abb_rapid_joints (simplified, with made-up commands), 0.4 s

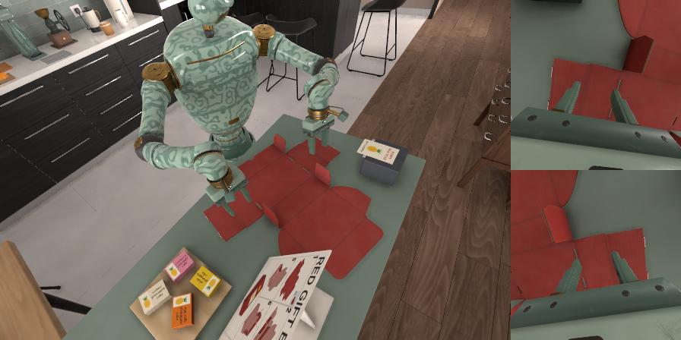R joints 85 31 -54 73 106 -116 -115, 664 -227 66, 18 15 -97, 12 -98 -12, 56. L joints 86 26 -62 88 105 -119 -79, 618 130 67, 22 -9 -97, 12 -99 11, 56. Torso joints 210. Base. Camera 1055 -320 674, -60 26 -76, 52 85 -12
T_ROB_R: MoveAbsJ [84.8,31.3,-54.2,72.9,105.8,-116.2,-114.8], v10, fine, tool0;
T_ROB_R: g_MoveTo 55.9;
T_ROB_L: MoveAbsJ [85.9,26.2,-62.0,87.5,104.8,-119.1,-79.1], v10, fine, tool0;
T_ROB_L: g_MoveTo 56.2;
Set_torso [210.5];
Set_base [0.0,0.0,0.0];

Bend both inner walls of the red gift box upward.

T_ROB_R: MoveAbsJ [87.5,33.8,-56.3,62.0,116.4,-127.8,-119.6], v200, fine, tool0;
T_ROB_L: MoveAbsJ [86.5,35.2,-63.6,88.1,120.7,-125.6,-80.8], v200, fine, tool0;
Set_base [0.0,-0.1,0.0];
